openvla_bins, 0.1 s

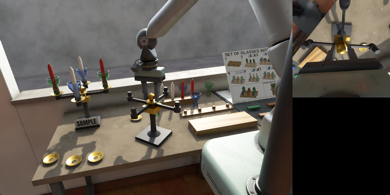R 20 -1 751, 8 91 40, -89 -11 44, 38. Base. Camera 488, -7 -91 -40

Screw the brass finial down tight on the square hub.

127 128 128 125 92 112 88 128 128 128
